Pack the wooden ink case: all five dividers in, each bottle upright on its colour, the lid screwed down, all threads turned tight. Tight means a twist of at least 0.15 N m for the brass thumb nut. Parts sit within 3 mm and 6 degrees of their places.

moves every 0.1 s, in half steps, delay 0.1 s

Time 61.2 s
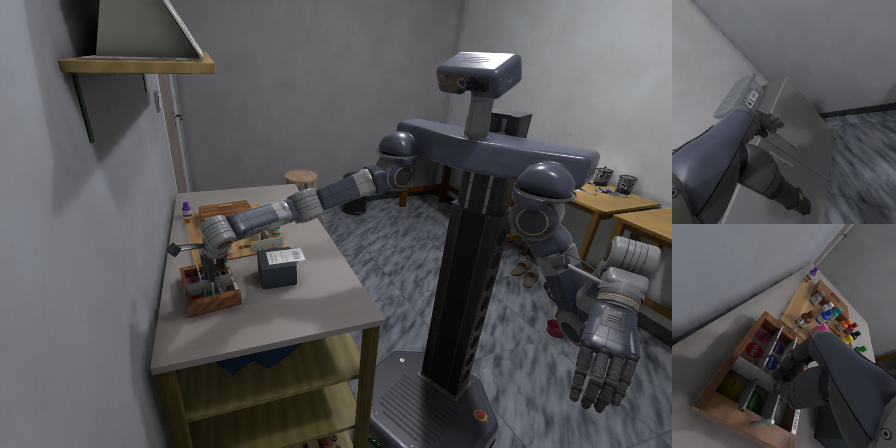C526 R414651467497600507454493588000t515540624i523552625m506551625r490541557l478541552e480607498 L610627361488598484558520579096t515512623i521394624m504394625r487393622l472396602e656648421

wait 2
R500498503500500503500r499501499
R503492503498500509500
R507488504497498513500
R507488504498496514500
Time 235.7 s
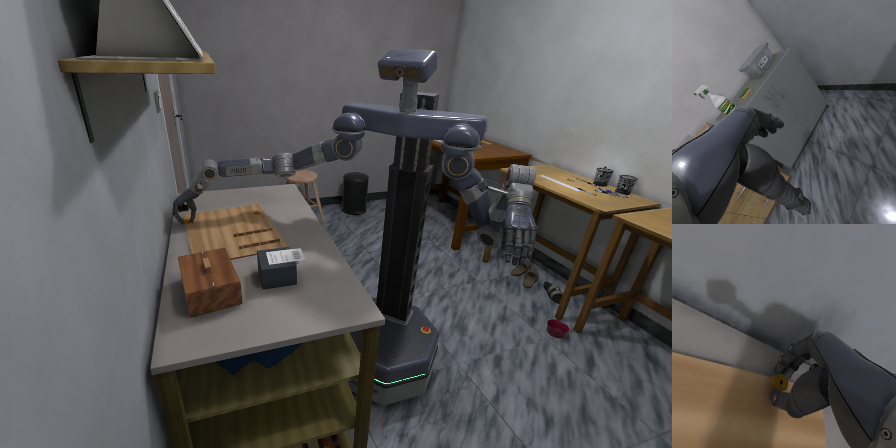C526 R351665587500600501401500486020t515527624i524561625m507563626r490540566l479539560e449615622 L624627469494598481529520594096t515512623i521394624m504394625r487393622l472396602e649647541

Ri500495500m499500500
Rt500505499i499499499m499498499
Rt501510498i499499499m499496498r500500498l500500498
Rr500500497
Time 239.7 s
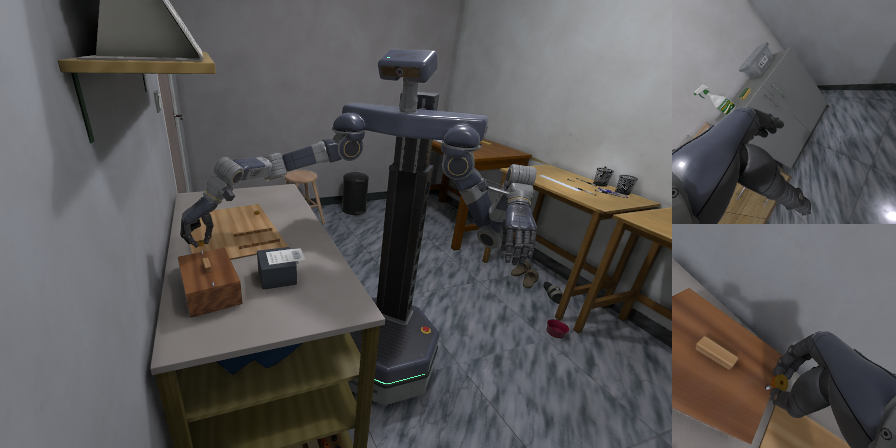C526 R398639496500600500412500453016t515529624i524559625m506562625r490543556l478541551e443604583 L624627469494598481529520594096t515512623i521394624m504394625r487393622l472396602e649647542

R502508501
R502510501503500500500
R503510500503500500500
R503510500504500501500
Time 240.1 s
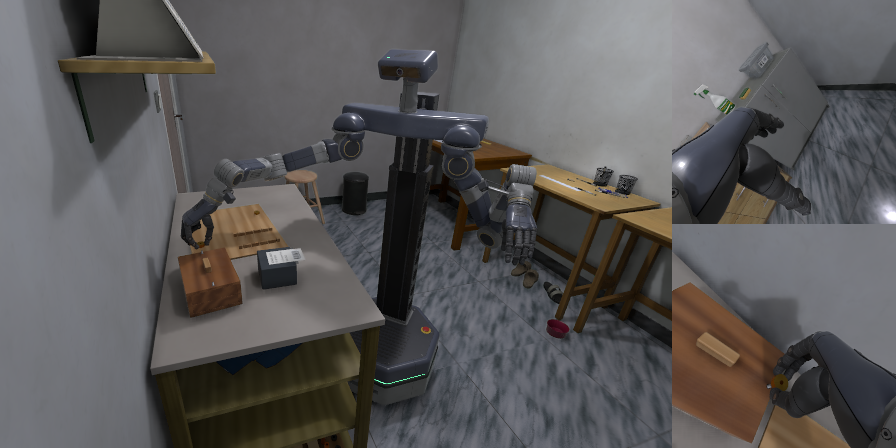C526 R398641496500600503412501453016t516529624i524559626m506561625r490543556l478541551e444604582 L624627469494598481529520594096t515512623i521394624m504394625r487393622l472396602e649647542

R502510501
R503510503
R502508501
R502508501
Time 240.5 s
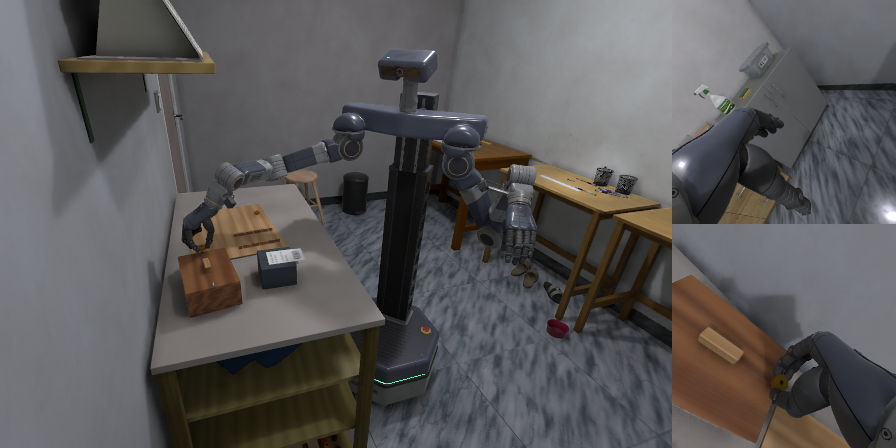C526 R399643496499600504412501453016t516529624i524559626m506561625r490543556l478541551e444605581 L624627469494598481529520594096t515512623i521394624m504394625r487393622l472396602e649647542

R500510503
R502510504
hold
R503504503t500512497i499494498
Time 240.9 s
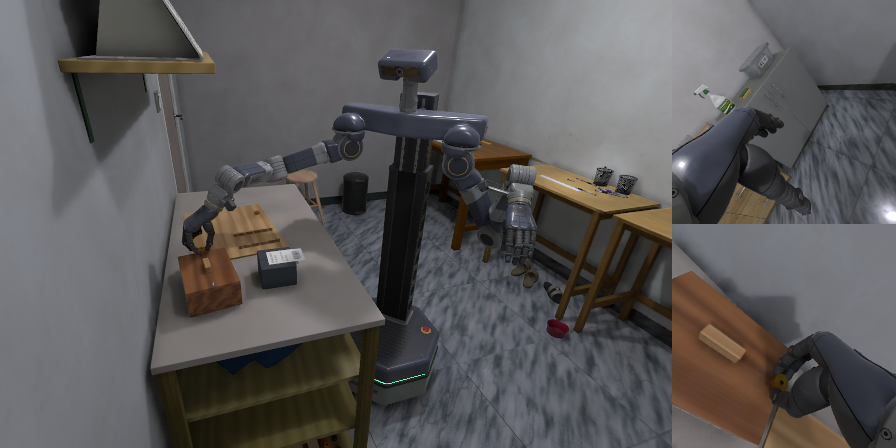C526 R398645496499600504412501452016t516529624i524559626m506561625r490543556l478541551e444606582 L624627469494598481529520594096t515512623i521394624m504394625r487393622l472396602e649647542

Rt500513496i499493497
Rt500515496i499492497m500492497
R502498501500500500500t500516495
hold
hold
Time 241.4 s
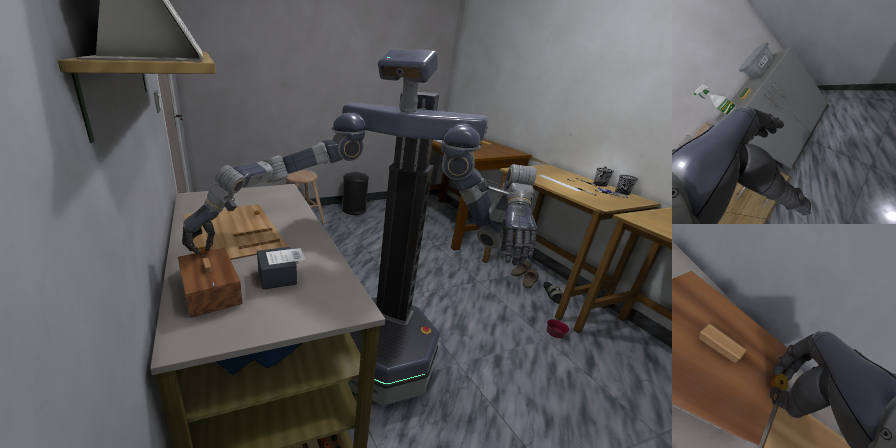C526 R398645496499600504412501453015t515530624i524559625m506561625r490543556l478541551e444606582 L624627469494598481529520594096t515512623i521394624m504394625r487393622l472396602e649647542

hold
Rt500513496i498494498m500494497
Rt500505499i499498499m500497499
Rt500499500i500501500m500501500
R500500503t500498500i501502500m500502500
Rt500497500i500503500m500503500
Rt500496500i500504500m500504500
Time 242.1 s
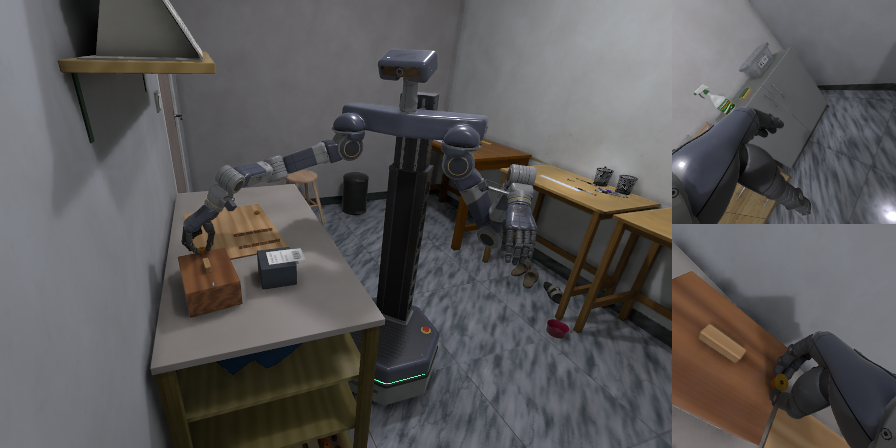C526 R398645496499600504412501453020t515527624i525561625m506564625r490543556l478541551e444606582 L624627469494598481529520594096t515512623i521394624m504394625r487393622l472396602e649647542

Rt500491500i500513500m500510500r500500503l501498502
Rt500494500m500509500r500500504l500498505
Rt500496500r500499504
Ri499503500r500498506
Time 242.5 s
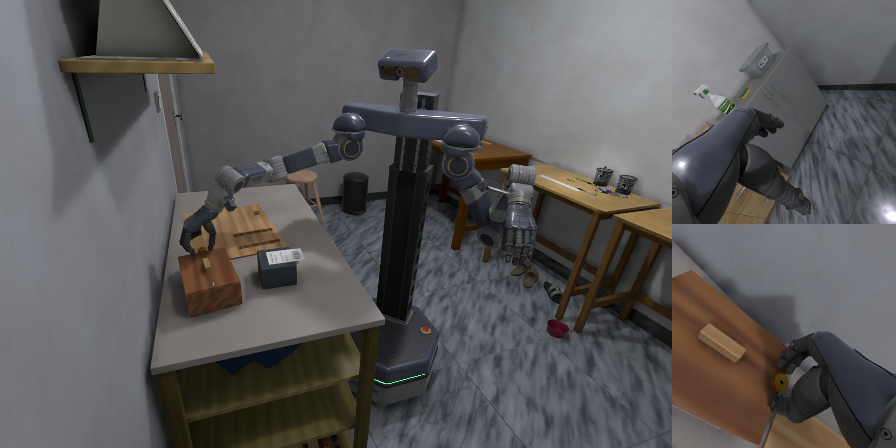C526 R398645496499600504412501453038t515520624i525573625m506573625r490543560l478539555e444606582 L624627469494598481529520594096t515512623i521394624m504394625r487393622l472396602e649647542

Rr500497504l501500502
R496496502496500499500r500498503
R490492502493500499500r500500502l500500502
R492494503r500500502l500500502
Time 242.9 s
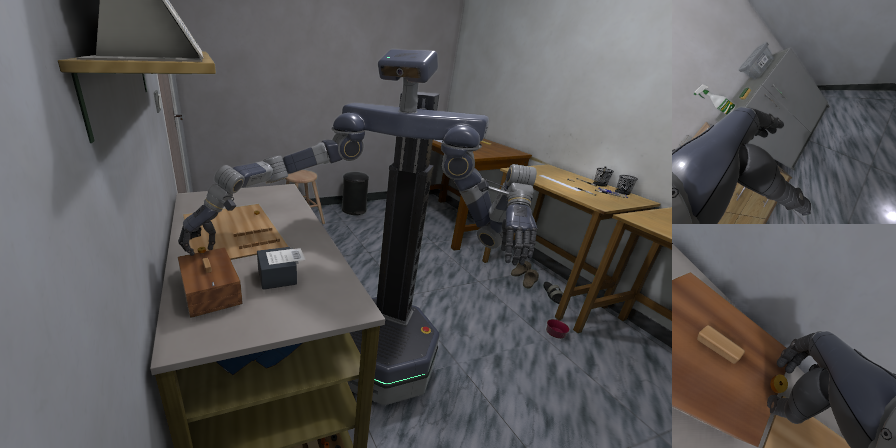C526 R397644496499600501412500453040t515519624i524574625m506574625r490540564l479539557e444607582 L624627469494598481529520594096t515512623i521394624m504394625r487393622l472396602e649647542

R497496503498500499500
Rl501500502
hold
R501500498
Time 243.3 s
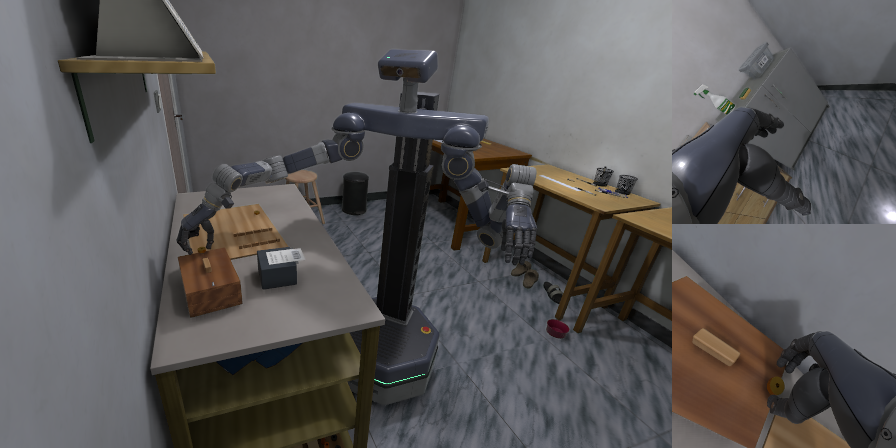C526 R397644496500600501412500453040t515519624i524574625m506574625r490540566l479539559e444606582 L624627469494598481529520594096t515512623i521394624m504394625r487393622l472396602e649647542

R499500489
R497500479497498500500
R497500476
R491498479
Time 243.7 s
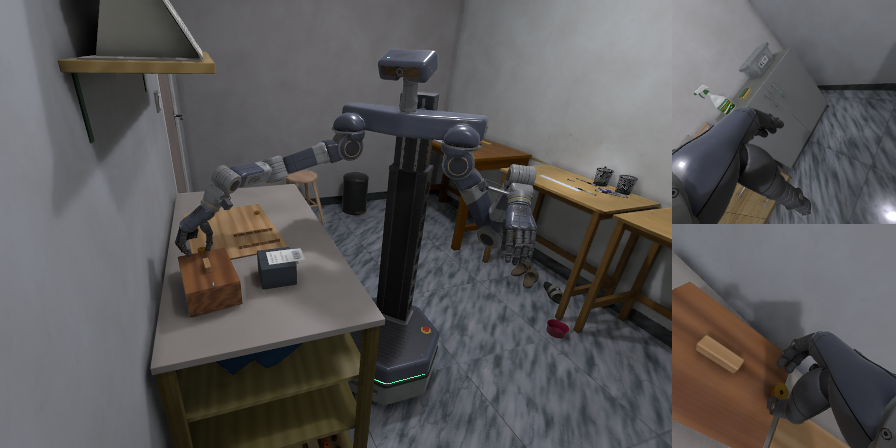C526 R396644492500600500412500452042t515517624i524574625m506574625r490540566l479539560e445606579 L624627469494598481529520594096t515512623i521394624m504394625r487393622l472396602e649647542

R488498484t500503500
R482498490t500504500
R479498497t499504500
R478498504
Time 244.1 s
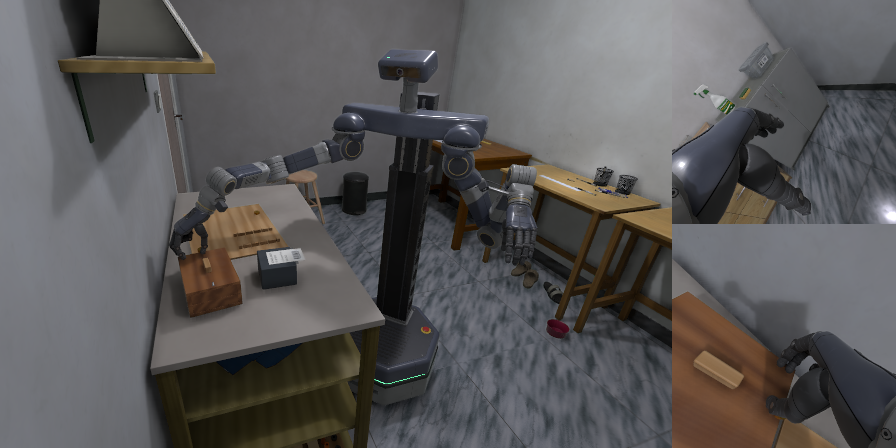C526 R393644489500600500412500452040t517519625i524574625m506574625r490540566l479539560e446604574 L624627469494598481529520594096t515512623i521394624m504394625r487393622l472396602e649647542

R478500513
R480500520t496502499
R486502525t495501499
R493500526t494499500
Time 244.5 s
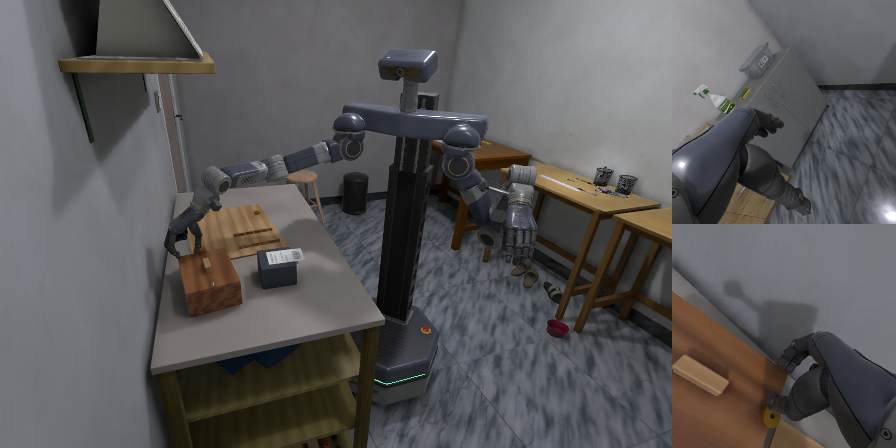C526 R389644491500600500412500452035t516524624i524574625m506574625r490540566l479539560e445604576 L624627469494598481529520594096t515512623i521394624m504394625r487393622l472396602e649647542

R503500527t496496500
R510500525
R517500517t499495500
R521498513t501496501e496502517
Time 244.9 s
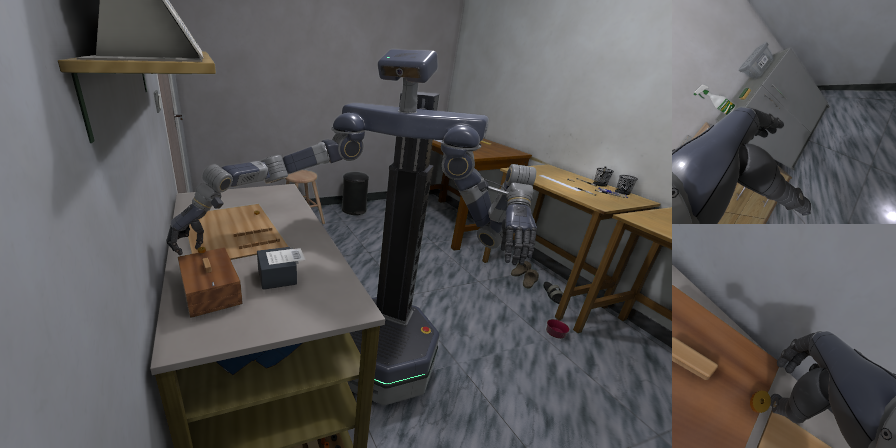C526 R390644496500600500412500452038t512521624i524574625m506574625r490540566l479539560e444606581 L624627469494598481529520594096t515512623i521394624m504394625r487393622l472396602e649647542

R523500507t502498501
R524498500t503499501
R521498494t503501500
R519498487
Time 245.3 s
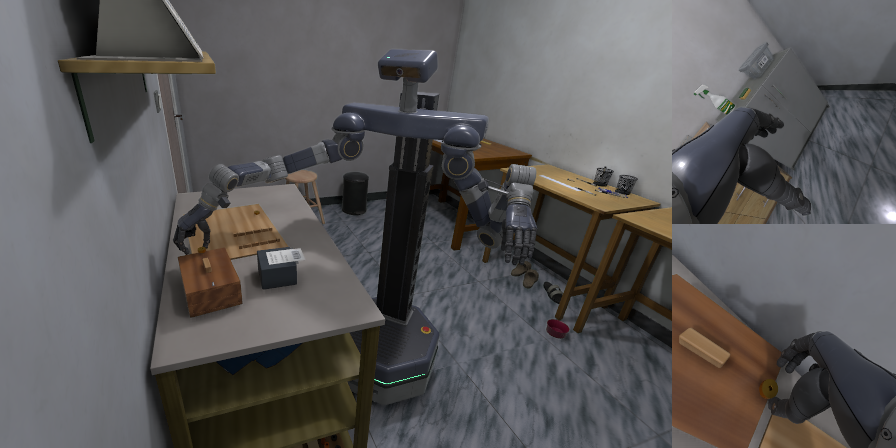C526 R394644496500600500412500452041t513518625i524574625m506574625r490540566l479539560e444607583 L624627469494598481529520594096t515512623i521394624m504394625r487393622l472396602e649647542

R514500481t503502500
R508498478
R499498480
R492498482
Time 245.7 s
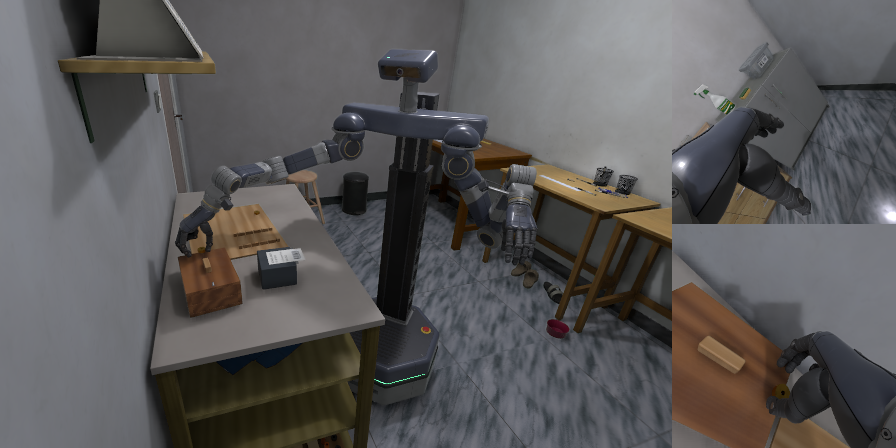C526 R396645492500600500412500452041t516518625i524574625m506574625r490540566l479539560e445606579 L624627469494598481529520594096t515512623i521394624m504394625r487393622l472396602e649647542

R486498485t500503499
R482498490
R479498497
R478498504
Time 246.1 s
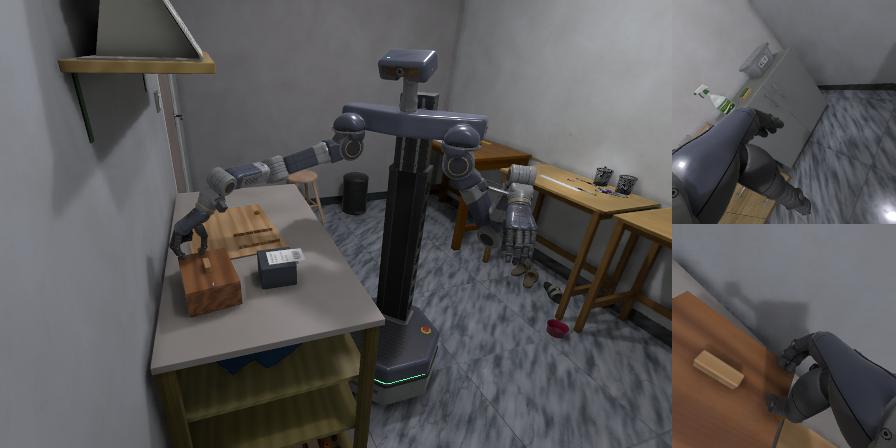C526 R392644489500600500412500452038t518521624i524574625m506574625r490540566l479539560e446604574 L625627469494598481529520594096t515512623i521394624m504394625r487393622l472396602e649647542

R480500511t497500500
R483500517
R487500524t495499500
R495500527
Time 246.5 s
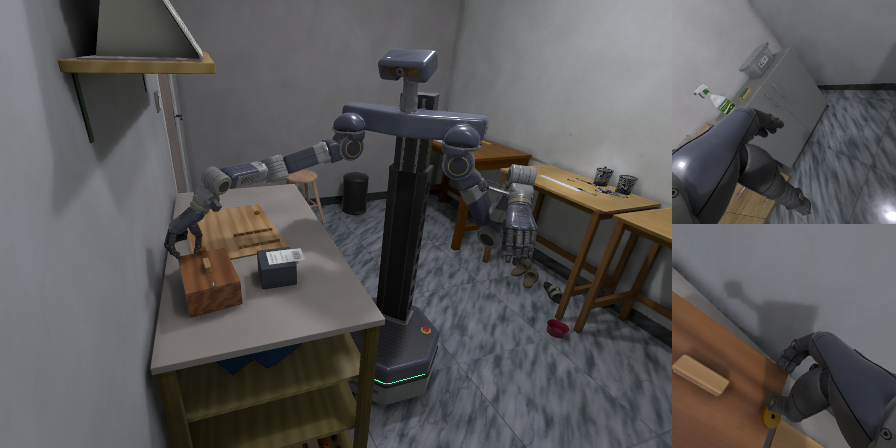C526 R389644491500600499412500452036t518523624i524574625m506574625r490540566l479539560e445604575 L624627469494598481529520594096t515512623i521394624m504394625r487393622l472396602e649647542

R502502528t494496501
R509502526t495494501
R517502520t497493501e496508523
R522500514t500494501e496504520
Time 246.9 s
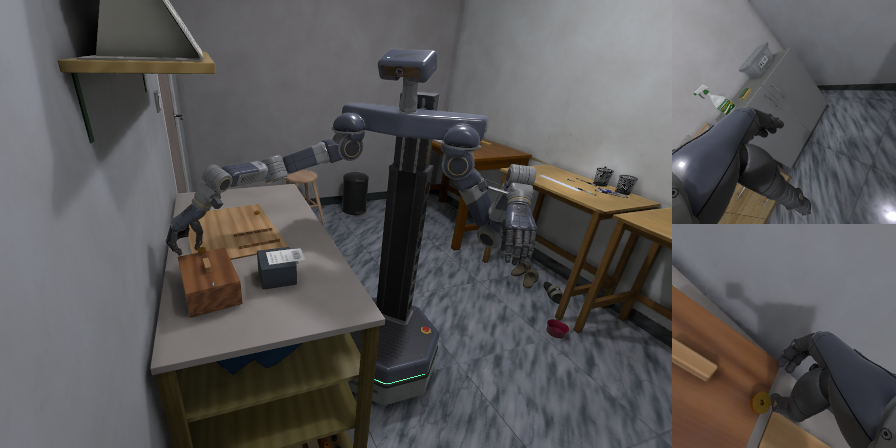C526 R390645496500600500412500452039t512520624i524574625m506574625r490540566l479539560e444606581 L624627469494598481529520594096t515512623i521394624m504394625r487393622l472396602e648647542

R523498507t502498500
R524498500t503500500
R521500494t503501500
R519498487t503502500
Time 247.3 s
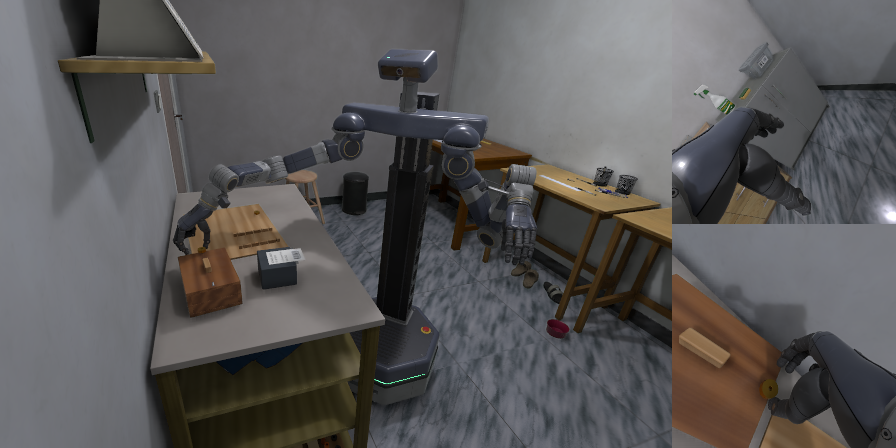C526 R394645496500600500412500452041t513517625i524574625m506574625r490540566l479539560e444607583 L624627469494598481529520594096t515512623i521394624m504394625r487393622l472396602e648647542

R513498482
R508498478t503503500
R500498479
R492498482t502504499
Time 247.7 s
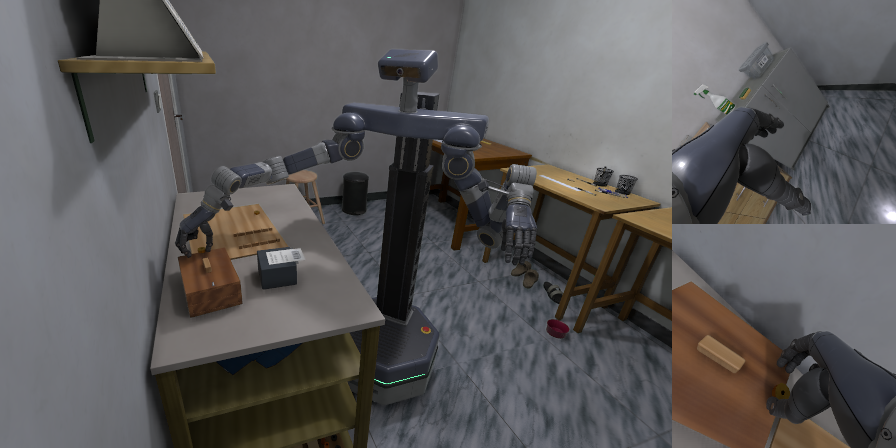C526 R396645492500600500412500452041t516518625i524574625m506574625r490540566l479539560e445606579 L624627469494598481529520594096t515512623i521394624m504394625r487393622l472396602e649647542

R486498485
R482498490
R479498497t499502500
R478498504t498501500
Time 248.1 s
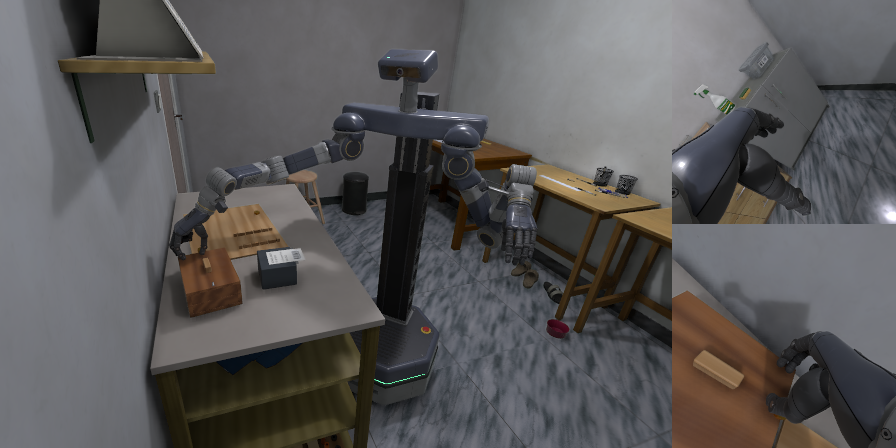C526 R393645489500600500412500452038t518521624i524574625m506574625r490540566l479539560e446604574 L624627469494598481529520594096t515512623i521394624m504394625r487393622l472396602e649647542

R480500511
R483500517t496499500
R487500524
R495500527t495497501
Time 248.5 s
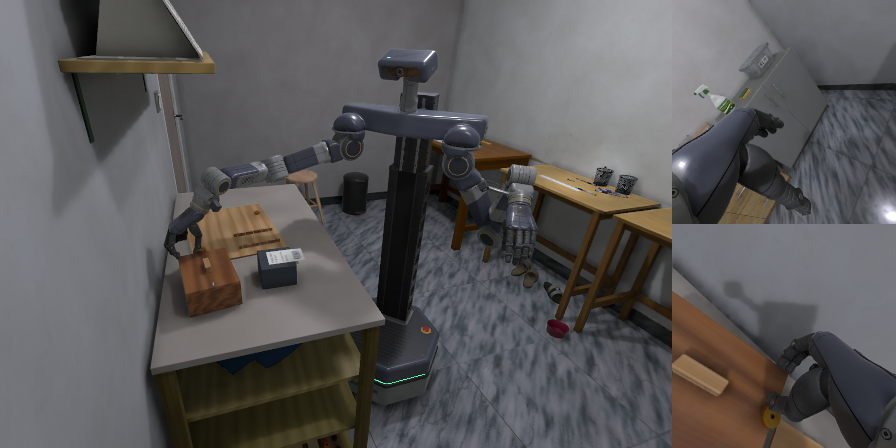C526 R389644491500600499412500452036t517523624i524574625m506574625r490540566l479539560e445604575 L624627469494598481529520594096t515512623i521394624m504394625r487393622l472396602e648647542

R503502527t495495501
R510502525
R519502521t498493500e495506524
R522500514t499493500
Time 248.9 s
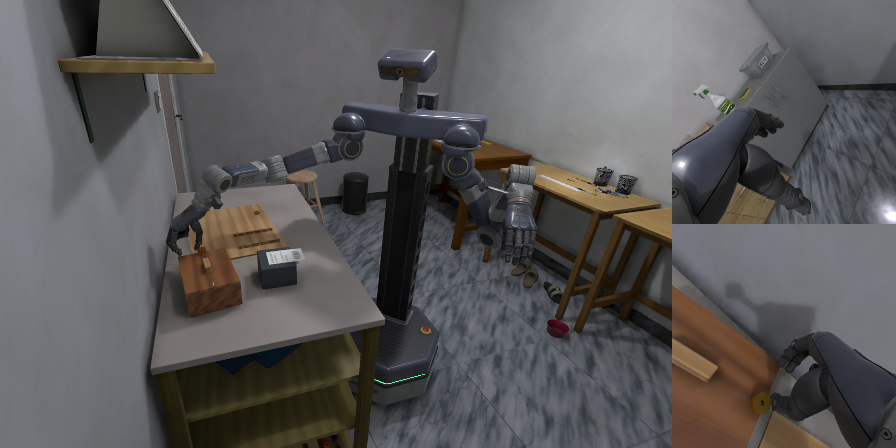C526 R390645496500600500412500452039t512520624i524574625m506574625r490540566l479539560e444606581 L624627469494598481529520594096t515512623i521394624m504394625r487393622l472396602e648647542

R523498507t501495500
R524500500
R521500494t503501500
R518498489t502503500
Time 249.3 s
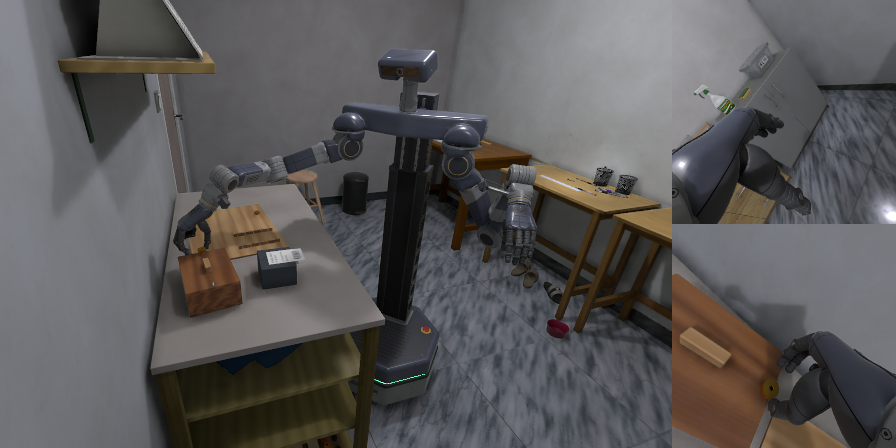C526 R395645496500600500412500452043t513516624i524574625m506574625r490540566l479539560e444607583 L624627469494598481529520594096t515512623i521394624m504394625r487393622l472396602e648647542

R513498482
R507498480t501503500
R500496479t502504500
R493498481
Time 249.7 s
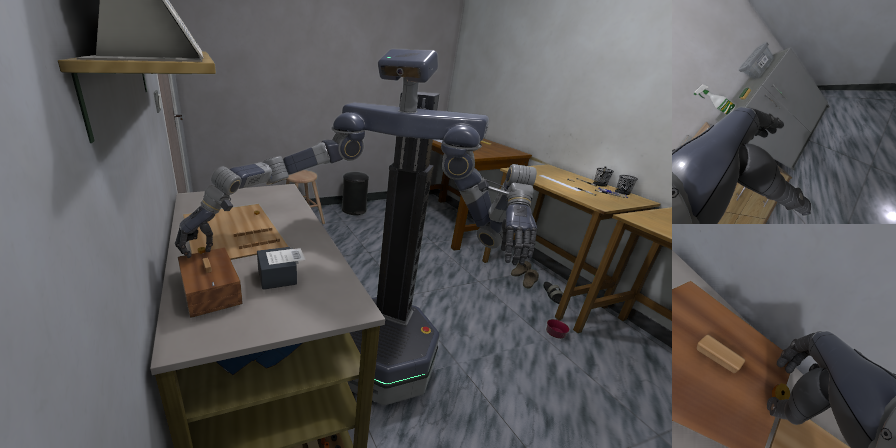C526 R396645491500600500412500452042t515517625i524574625m506574625r490540566l479539560e445606579 L624627469494598481529520594096t515512623i521394624m504394625r487393622l472396602e648647542

R488498484t501505500
R482500490t500504500
R477500499
R478498504
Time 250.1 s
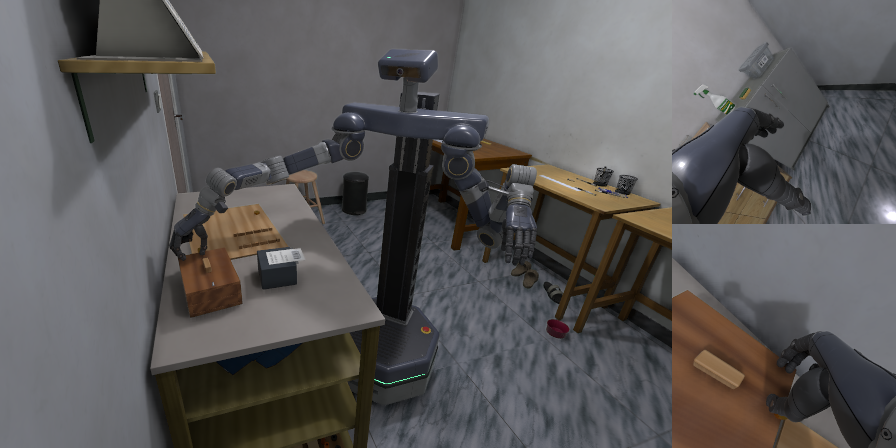C526 R393645489500600500412500452038t518520625i524574625m506574625r490540566l479539560e446604574 L624627469494598481529520594096t515512623i521394624m504394625r487393622l472396602e648647542

R480498511t497501499
R483500517
R487500524t496498500
R495500527t495497500
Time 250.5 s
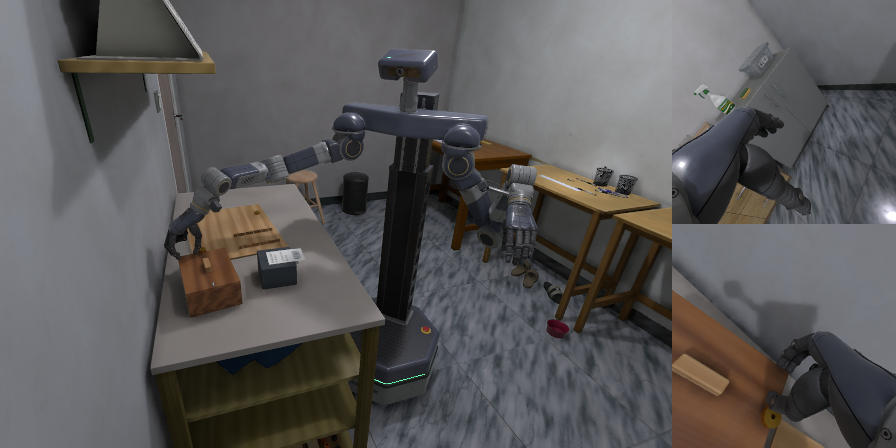C526 R389645491500600499412500452035t518524624i524574625m506574625r490540566l479539560e445604575 L624627469494598481529520594096t515512623i521394624m504394625r487393622l472396602e648647542

R503500527t495495500
R509502526t496493501
R517502520t498492501e495506524
R522500514t499492501
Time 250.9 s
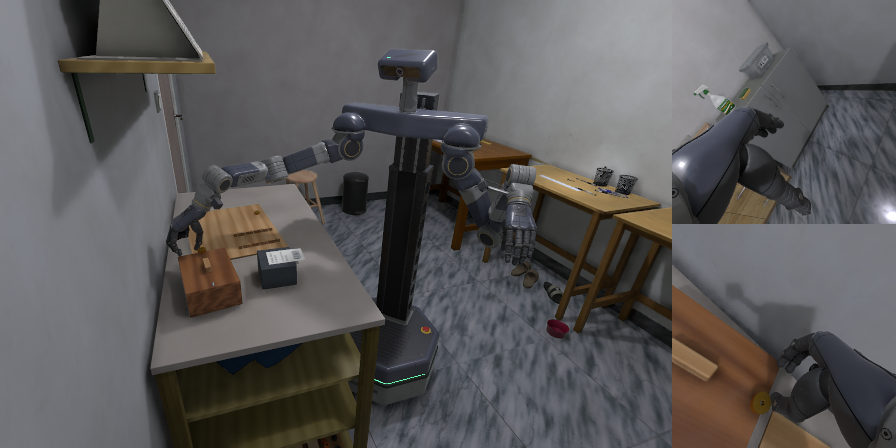C526 R390645496500600500412500452039t512520624i524574625m506574625r490540566l479539560e444606581 L624627469494598481529520593096t515512623i521394624m504394625r487393622l472396602e648647542

R523498507t502498500
R524498500
R521498494t503502500
R518498489
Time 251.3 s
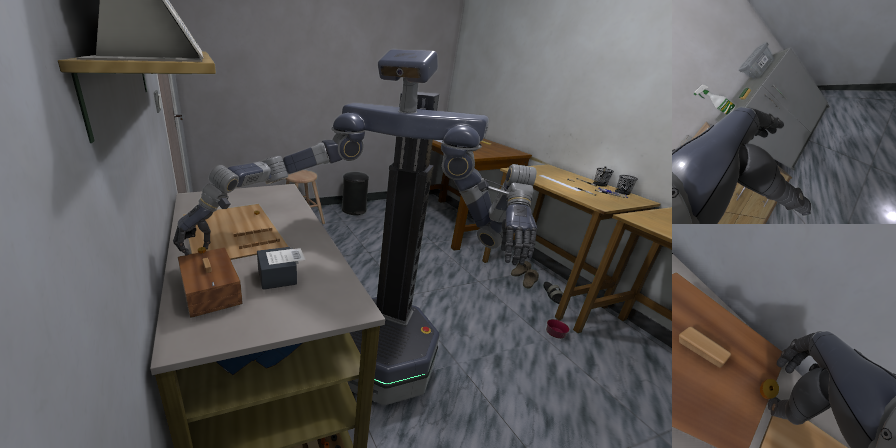C526 R395645496500600500412500452042t514517624i524574625m506574625r490540566l479539560e444607583 L624627469494598481529520594096t515512623i521394624m504394625r487393622l472396602e649647541

R514498491t502502500
Rt503503500
hold
Rt501503500
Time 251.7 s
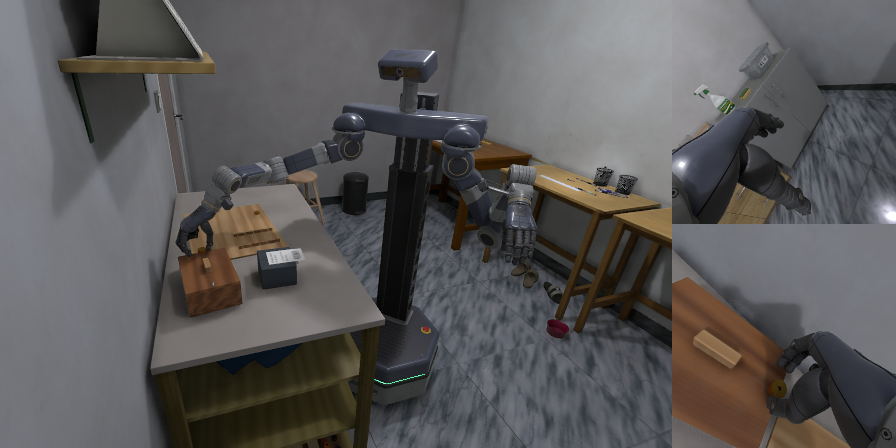C526 R396645495500600500412500452041t516518624i524574625m506574625r490540566l479539560e444607582 L624627469494598481529520594096t515512623i521394624m504394625r487393622l472396602e649647541

R499498502
R498496493500502500500
R500494484t500503500
R497496479
R490498481t501505499
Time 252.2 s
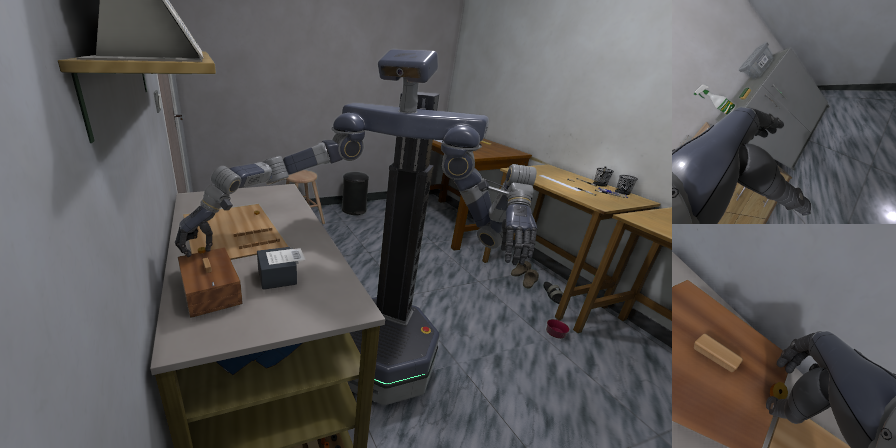C526 R396645493500600500412500452042t515516625i524574625m506574625r490540566l479539560e445606579 L624627469494598481529520594096t515512623i521394624m504394625r487393622l472396602e649647541

R486498485t501506499
R481498491t500507499
R477498499t498506499
R478500504t497503500
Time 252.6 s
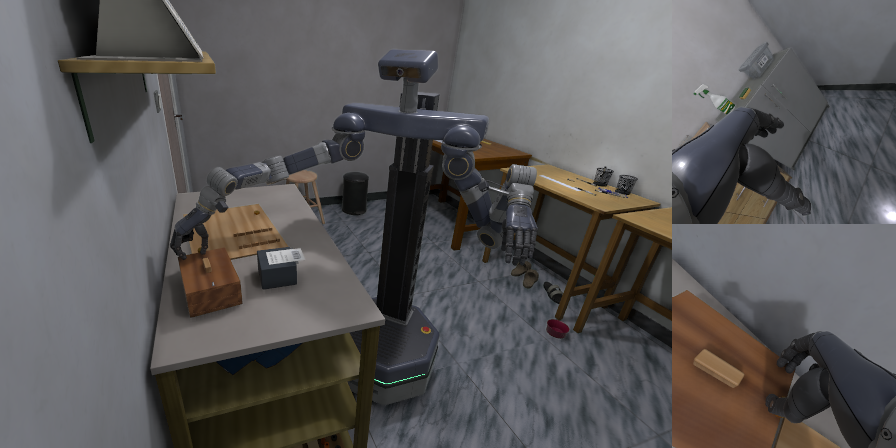C526 R393645489500600500412500453038t518521624i524574625m506574625r490540566l479539560e446604574 L624627469494598481529520594096t515512623i521394624m504394625r487393622l472396602e649647542

R482500511
R486500517t497499500
R490500521t497497500
R496500523t498496500
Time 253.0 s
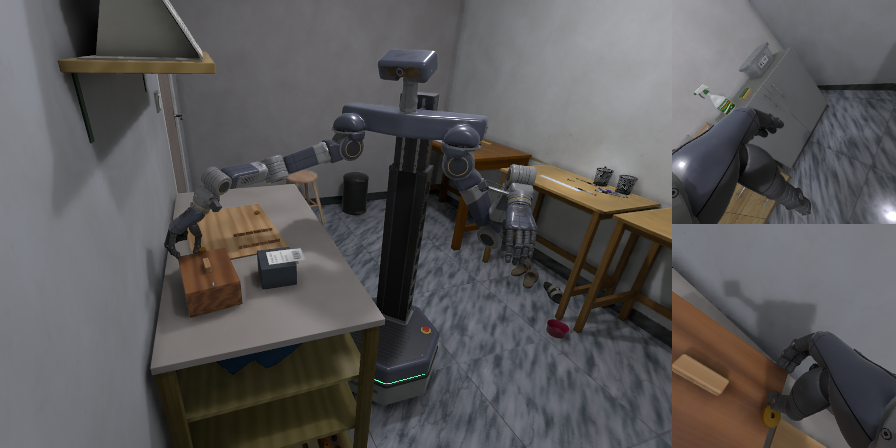C526 R389645491500600500412500453035t515524624i524574625m506574625r490540566l479539560e445604576 L624627469494598481529520594096t515512623i521394624m504394625r487393622l472396602e649647542

R504498522t498495500
R510498522t499494501e493502520
R517500517t500494501
R521500513t501494501
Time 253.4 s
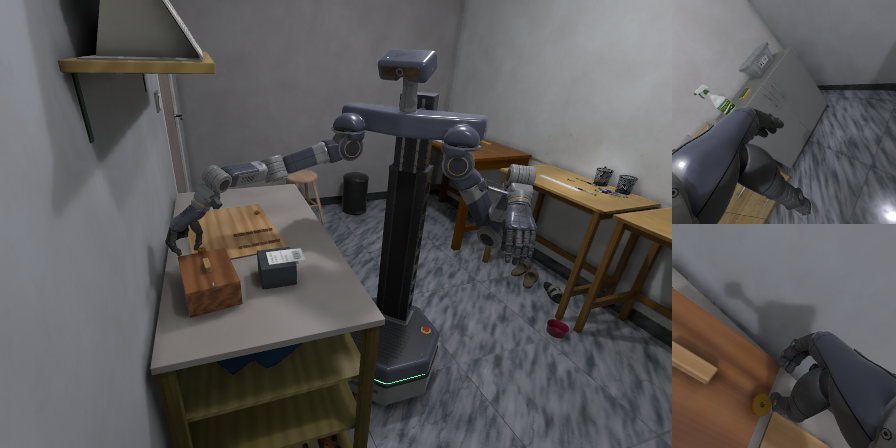C526 R389645496500600500412500453038t513521624i524574625m506574625r490540566l479539560e444605581 L624627469494598481529520594096t515512623i521394624m504394625r487393622l472396602e649647542

R522498506
R523498498t502497500
R521498494t503499500
R518498489
